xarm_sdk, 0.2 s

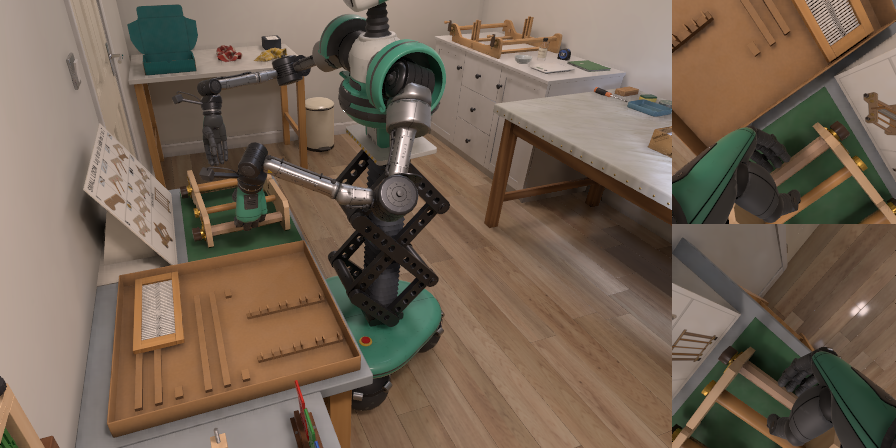R 500 -171 123, 0 87 -50, 10 -49 -86, 38, tips 15 20 124, 21 73 125, 4 74 126, -13 74 122, -27 76 109. L 475 173 122, 10 -87 -49, -3 -49 87, 38, tips 15 -20 124, 21 -73 126, 4 -74 125, -12 -74 121, -28 -76 109. Base. Camera 565 1252 750, -27 -80 -54, -95 32 0
right.set_servo_cartesian([499.7, -171.0, 122.6, -119.9, -5.0, 2.9])
right.set_gripper_position(338)
right.move_thumb(15.0, 20.2, 124.5)
right.move_index(20.8, 73.1, 125.3)
right.move_middle(4.1, 73.6, 125.8)
right.move_ring(-12.6, 73.9, 121.7)
right.move_little(-27.1, 76.2, 109.2)
left.set_servo_cartesian([475.3, 173.5, 121.6, 119.2, -4.4, 4.3])
left.set_gripper_position(337)
left.move_thumb(14.7, -20.5, 124.2)
left.move_index(21.4, -73.4, 125.5)
left.move_middle(4.3, -73.7, 125.1)
left.move_ring(-12.1, -73.5, 121.3)
left.move_little(-27.8, -75.7, 108.9)
base.move(0.0, 0.0, 0.0)

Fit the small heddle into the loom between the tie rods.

right.set_servo_cartesian([500.1, -170.9, 121.3, -119.9, -4.9, 3.0])
right.set_gripper_position(340)
right.move_thumb(15.1, 20.3, 124.5)
right.move_little(-27.2, 76.9, 109.1)
left.set_servo_cartesian([475.5, 173.3, 120.0, 119.2, -4.3, 4.3])
left.set_gripper_position(348)
left.move_thumb(14.7, -19.5, 124.2)
left.move_index(21.4, -75.4, 125.5)
left.move_middle(4.2, -73.5, 125.1)
left.move_ring(-12.1, -73.6, 121.3)
left.move_little(-27.4, -75.4, 108.9)
